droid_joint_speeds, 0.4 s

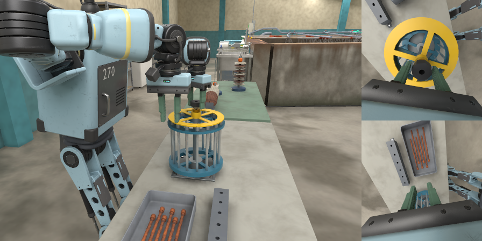R joints 121 61 -112 115 100 -84 -39, 392 -308 341, 0 0 -100, -100 -2 0, 28. L joints 88 12 -79 92 81 -99 132, 420 3 291, -1 1 -100, -80 60 1, 53. Torso joints 517. Base. Camera 560 -950 571, -20 92 -34, 98 20 -1

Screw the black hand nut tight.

[0.00, 0.00, 0.00, 0.00, 0.00, 0.00, 0.00, 0.75, -0.01, -0.01, 0.01, 0.00, -0.01, -0.02, 0.72, 0.52, 0.000, 0.000, 0.000, 0.000]
